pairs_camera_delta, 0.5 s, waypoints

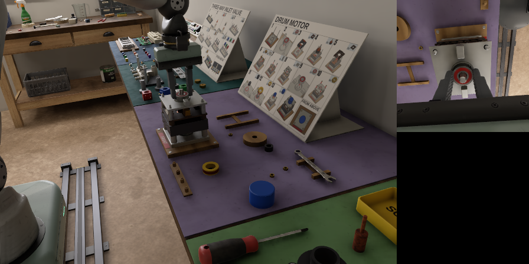R -44 -105 858, 7 89 46, -95 20 -24, 33. Camera 442, -7 -89 -46

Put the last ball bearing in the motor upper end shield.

position x=+0 y=-6 z=-3 grip=+12
